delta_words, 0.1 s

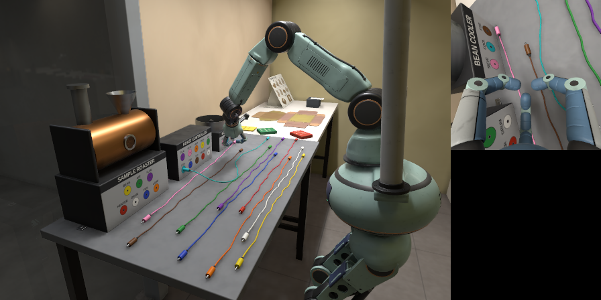R 35 448 1370, 6 79 61, 21 59 -78, 20, tips 0 -18 133, 16 9 132, -16 9 132. Base. Camera 534, 0 34 94, 100 1 0

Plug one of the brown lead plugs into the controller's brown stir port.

R right 8 down 7 away 18 cw 9 tipleft 4t500500500i501501500m500500500 B500500500
